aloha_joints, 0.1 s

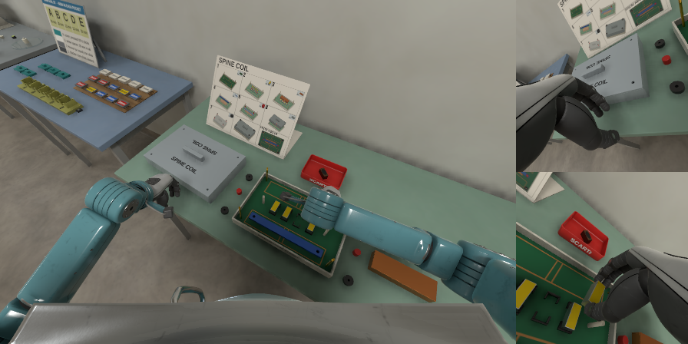R joints 30 32 -65 114 2 -106 102, 380 -188 97, 0 -1 -100, 75 -66 1, 35, tips 15 21 125, 23 71 126, 7 71 125. L joints -1 31 -15 124 13 -76 28, 396 253 128, 0 0 -100, -100 1 0, 34, tips 15 -22 124, 24 -71 125, 7 -71 125. Torso joints 459. Base. Head 0 53. Camera 101 0 667, 60 0 -80, 0 -100 0
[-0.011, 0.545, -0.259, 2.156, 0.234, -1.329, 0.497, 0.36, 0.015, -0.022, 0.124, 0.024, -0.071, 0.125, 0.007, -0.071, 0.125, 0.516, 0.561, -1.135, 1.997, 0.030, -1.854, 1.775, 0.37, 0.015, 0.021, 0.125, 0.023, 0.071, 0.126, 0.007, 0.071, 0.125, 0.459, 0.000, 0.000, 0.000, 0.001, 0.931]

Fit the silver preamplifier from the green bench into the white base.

[-0.012, 0.545, -0.259, 2.154, 0.234, -1.328, 0.496, 0.35, 0.015, -0.022, 0.124, 0.024, -0.071, 0.125, 0.007, -0.071, 0.125, 0.520, 0.489, -1.222, 1.889, -0.021, -1.724, 1.737, 0.22, 0.016, 0.034, 0.122, 0.023, 0.064, 0.124, 0.007, 0.065, 0.123, 0.459, 0.000, 0.000, 0.000, 0.000, 0.932]
